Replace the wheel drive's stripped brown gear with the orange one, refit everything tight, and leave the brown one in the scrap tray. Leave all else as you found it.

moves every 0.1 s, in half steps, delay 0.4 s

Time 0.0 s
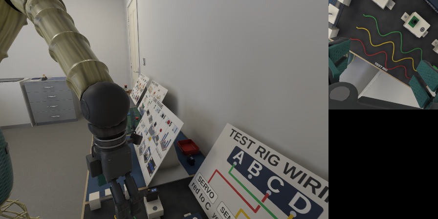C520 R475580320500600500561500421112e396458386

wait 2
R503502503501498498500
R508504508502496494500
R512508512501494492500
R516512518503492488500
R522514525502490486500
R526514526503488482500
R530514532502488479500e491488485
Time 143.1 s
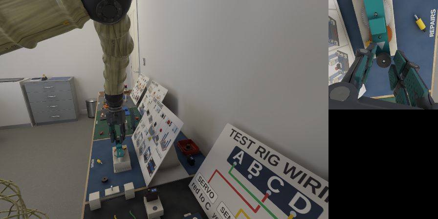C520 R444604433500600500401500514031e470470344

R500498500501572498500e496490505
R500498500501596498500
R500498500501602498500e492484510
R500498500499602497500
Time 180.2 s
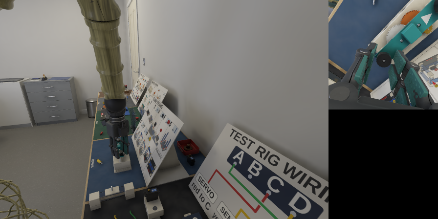C520 R454605404500600500562500579034e458445340

R500500500499398502500e514524471
R499500502500398500500
R499500502502398501500e512520477
R500498500502398501500
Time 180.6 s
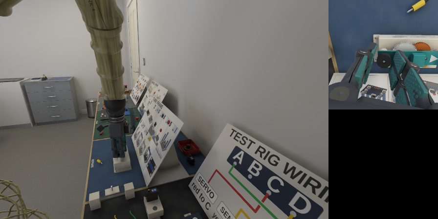C520 R454605404500600500487500599034e462450333

R498500499500424500500e507514483
R497500501500466500500
hold
R500498500500500500479
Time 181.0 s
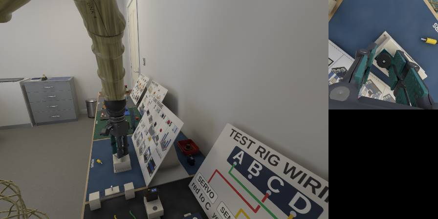C520 R454605404500600500422500562034e464455328

hold
hold
R502500501
hold
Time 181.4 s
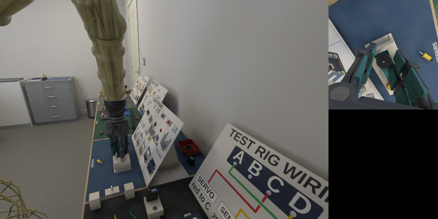C520 R454605404500600500409500541034e465457325

R502500501500526500500
R502500501500568500500
R502500501498596499500e492482518
R502500501498604499500
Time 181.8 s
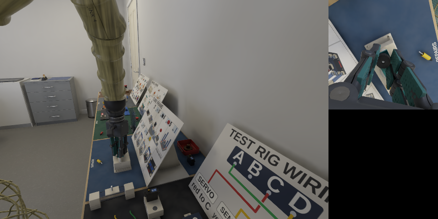C520 R454605404500600500409500541022e465457325

R503500499499604497500e491480522
R503500499499604497500
R503500499498604499500
R503500499498606499500e482472533
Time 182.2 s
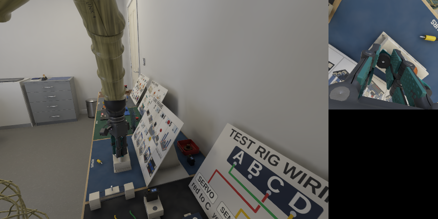C520 R454605404499600500441499581022e464455328

R503500499496608498500e481474535
R503500497496610498500
R503500497496610498500e475470548
R503500497496612498500
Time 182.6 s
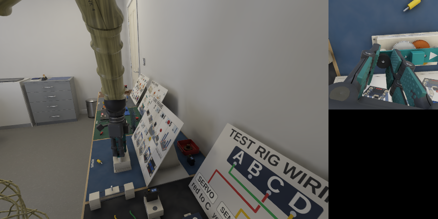C520 R453605404499600501513499599022e462450332

R503500497496610498500e472468557
R502500496496610500500
R502500494496610500500
R502500494496608500500
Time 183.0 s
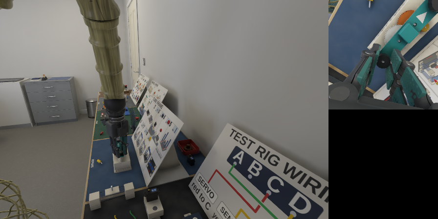C520 R453605404500600502581499559022e458444340

R502500494496608500500e458474569
R502500494496610498500e457478567
R502500494496610498500
R502500494496610500500
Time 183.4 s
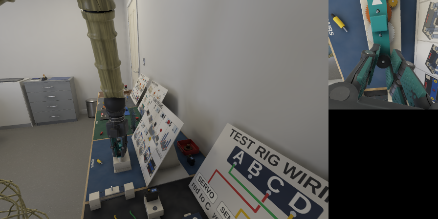C520 R454605405500600502599501483022e451437353

R500500494496610500500
R500500494496610498500
R500500494496610498500
R500500496496610498500
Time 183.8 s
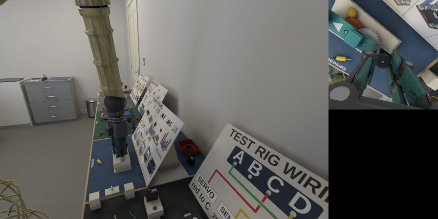C520 R454605405500600502556501417022e442433366

R500500496496610500500
R502500496496610500500e473498539
R502500496496608500500
R502500496496610500500
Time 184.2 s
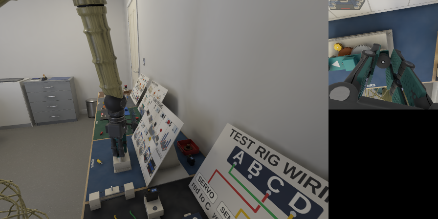C520 R454605405500600502479502402022e436431376

R502500496496610500500
R502500496496610500500e473500539
R502500496496608500500
R502500496496610500500
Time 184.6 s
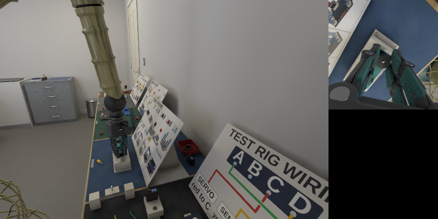C520 R454605404500600502415501447022e431430383

R503500497498594499500
R503500497498552499500
hold
hold
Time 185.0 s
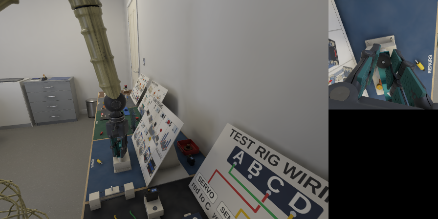C520 R453605404500600501403500524022e426430390

R503500497498502499512
hold
hold
hold
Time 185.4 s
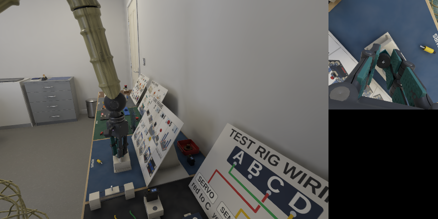C520 R453605404500600501416499554022e423431394

R498498499500498500500
R498498499500464500500
R500500500500422500500e520498474
R500500500500398500500
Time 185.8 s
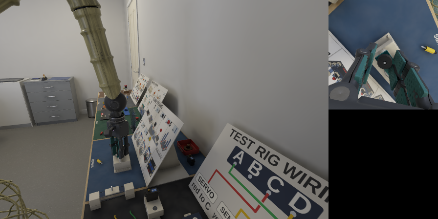C520 R454605404500600500416500555034e422431394

R500500500499392502500
R500498500499392502500
R499498502502394501500
R499500502502394501500
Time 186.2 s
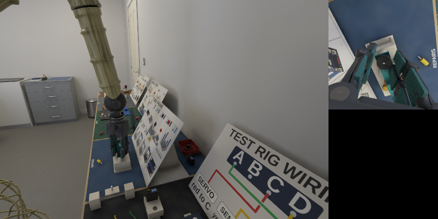C520 R454605404500600500402500520034e424430392

R498500499499392502500
R500500500499392502500e528502464
R500500500502394501500
R500500500502394501500
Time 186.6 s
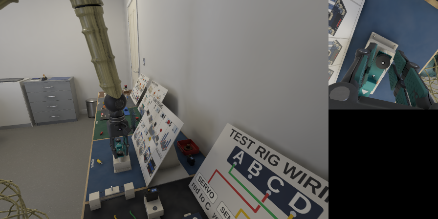C520 R454604404500600500418500443034e429430386

R500500500500394500500
R499498502500394500500e530508454
R497498501499394502500
R501500498501394503500
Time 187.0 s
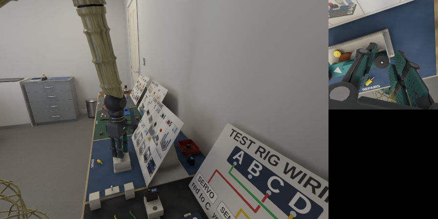C520 R454605404500600500485500401034e434431378

R501500498502394501500
R499500502500394500500
R497500503500394500500e543528433
R497500501501394503500
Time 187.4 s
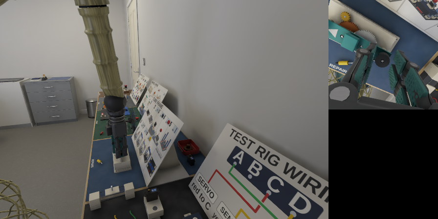C520 R454604404500600500561500421034e440432369

R501500498501394503500
R502500501502394501500
R498500504500392500500e531532448
R497500503500392500500
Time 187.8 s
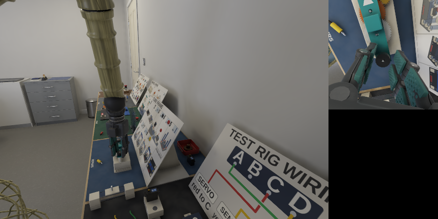C520 R454604404500600500599500489034e449437355

R498500499502394501500
R500500500502394501500e521528459
R500500500500392500500
R499498502500394500500e516524468
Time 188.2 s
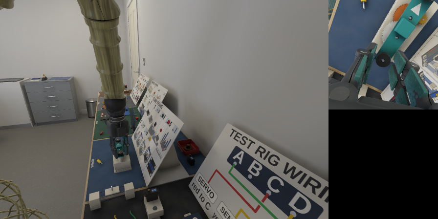C520 R454605404500600500577500564034e457444342

R497498501499396502500
R498500499501398503500
R500500500502398501500e510518476
R499500502500398500500e512522477
